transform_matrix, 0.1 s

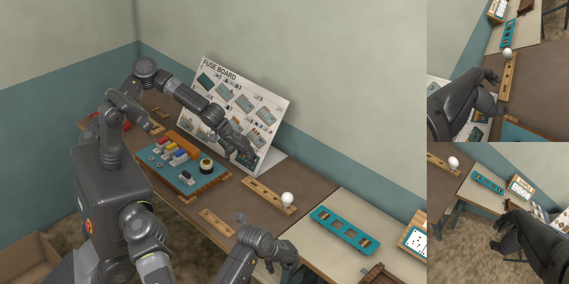R 361 -416 171, 0 0 -100, 100 0 0, 28, tips 15 25 125, 24 68 125, 7 68 125, -10 41 66, -21 39 59. L 518 63 139, -1 0 -100, -79 62 1, 60, tips 15 -10 125, 23 -84 125, 7 -85 125, -10 -40 66, -21 -39 59. Base. Camera -204 -1044 1272, 38 69 -62, 88 -48 1
right matrix: 0.001 1.000 -0.001 0.361 1.000 -0.001 0.003 -0.416 0.003 -0.001 -1.000 0.171; gripper: 0.028; thumb: 0.015 0.025 0.125; index: 0.024 0.068 0.125; middle: 0.007 0.068 0.125; ring: -0.010 0.041 0.066; little: -0.021 0.039 0.059
left matrix: -0.617 -0.787 -0.008 0.518 -0.787 0.617 0.001 0.063 0.004 0.007 -1.000 0.139; gripper: 0.060; thumb: 0.015 -0.010 0.125; index: 0.023 -0.084 0.125; middle: 0.007 -0.085 0.125; ring: -0.010 -0.040 0.066; little: -0.021 -0.039 0.059
base: 0.000 0.000 0.000

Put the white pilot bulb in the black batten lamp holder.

right matrix: 0.001 1.000 0.000 0.361 1.000 -0.001 0.004 -0.416 0.004 0.000 -1.000 0.171; index: 0.024 0.068 0.126
left matrix: -0.532 -0.847 -0.001 0.547 -0.847 0.532 -0.003 0.016 0.003 -0.001 -1.000 0.145; index: 0.023 -0.085 0.125; ring: -0.010 -0.041 0.065
